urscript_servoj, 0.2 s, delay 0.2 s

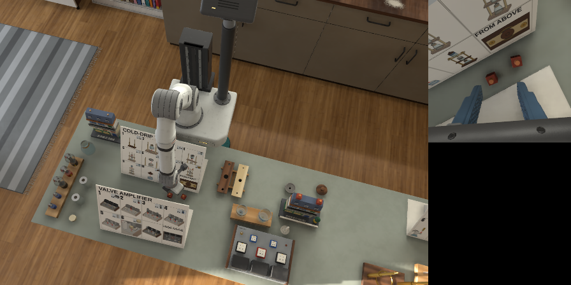R joints -5 30 133 3 20 26, 423 33 895, -5 1 -100, 42 91 -1, 48. Torso joints 562. Base. Camera 824 285 2474, -39 -7 -92, -24 97 3
servoj([-0.0797, 0.5171, 2.3263, 0.0551, 0.3469, 0.4585])
rq_move(144)
set_torso([0.562])
set_base([0.000, 0.000, 0.0000])

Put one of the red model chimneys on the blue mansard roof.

servoj([-0.1930, 0.6059, 2.3070, 0.1230, 0.2894, 0.4388])
